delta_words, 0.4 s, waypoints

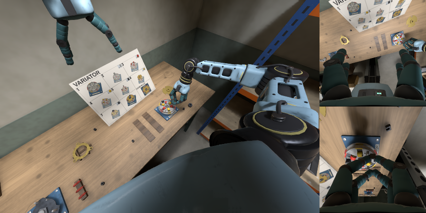R 96 518 380, -25 93 -27, 73 0 -69, 7, tips 18 -11 131, 19 12 132, -19 6 130, -19 -6 130. L -189 166 303, 0 100 0, 89 0 45, 112, tips 19 66 131, 19 -66 131, -19 -66 131, -19 66 131. Base. Camera 620, 0 83 55, 100 0 0

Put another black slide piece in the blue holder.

R left 64 down 3 near 50 ccw 28 close 7t500508497i500486494m500489495r500510495 L right 0 B500500500
